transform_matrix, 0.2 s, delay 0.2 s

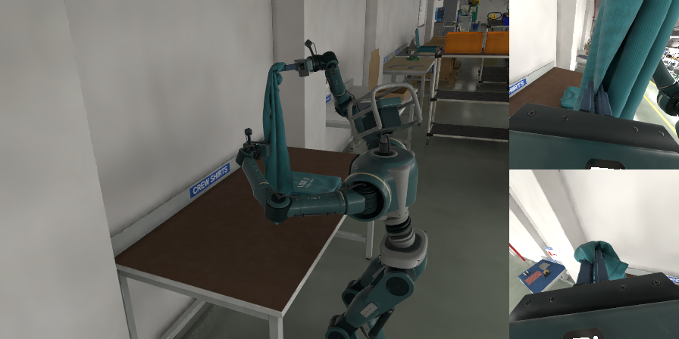R 464 -19 1560, 82 57 -9, 57 -82 -8, 4. L 520 16 1252, -1 -100 0, -100 1 0, 4. Base. Camera -243 1630 1829, 43 -83 -37, -90 -44 -5
right matrix: 0.120 0.567 0.815 0.464 -0.020 -0.819 0.573 -0.019 0.993 -0.085 -0.087 1.560; gripper: 0.004
left matrix: -0.001 -1.000 -0.009 0.520 -0.005 0.009 -1.000 0.016 1.000 -0.001 -0.005 1.252; gripper: 0.004
base: 0.000 0.000 0.000

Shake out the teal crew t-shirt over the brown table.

right matrix: 0.118 0.567 0.815 0.463 -0.022 -0.819 0.573 -0.019 0.993 -0.085 -0.084 1.561; gripper: 0.006
left matrix: -0.001 -1.000 -0.008 0.520 -0.004 0.008 -1.000 0.016 1.000 -0.001 -0.004 1.252; gripper: 0.000
